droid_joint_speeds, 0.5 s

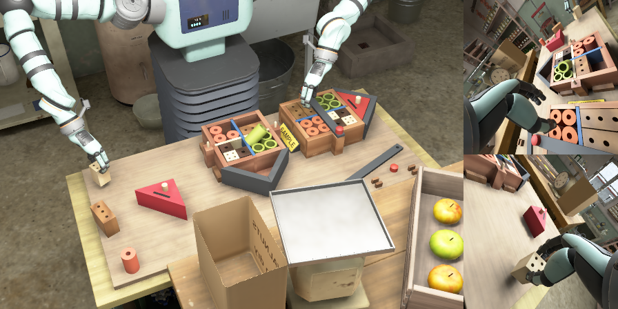R joints 54 113 -84 116 126 -16 -29, 379 -448 100, 0 0 -100, 91 42 0, 32, tips 13 17 104, 20 61 105, 6 61 105. L joints 90 78 -87 122 95 -44 28, 456 160 179, 0 -1 -100, -63 78 0, 39, tips 13 -13 105, 20 -65 105, 5 -65 105. Torso joints 249. Base. Camera 1480 -458 1107, -68 25 -69, 38 93 -4

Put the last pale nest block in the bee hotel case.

[0.04, 0.00, 0.59, 0.44, -1.07, -0.57, 1.98, 0.79, 0.000, 0.000, 0.000, 0.000, 0.000, 0.000, 0.000, 0.000, 0.000, 0.00, -0.01, 0.00, -0.01, 0.00, 0.00, 0.00, 0.52, 0.000, 0.000, 0.000, 0.000, 0.000, 0.000, 0.000, 0.000, 0.000, 0.000, 0.000, 0.000, 0.000]
